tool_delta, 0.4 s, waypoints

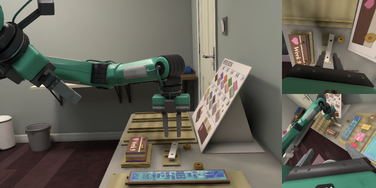R -174 71 564, 34 60 72, 63 42 -65, 110. L 82 286 835, 0 100 0, 98 0 -21, 28. Camera 354, -1 18 98, 100 6 0

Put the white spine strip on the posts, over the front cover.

R500500500 L500501548500500501500
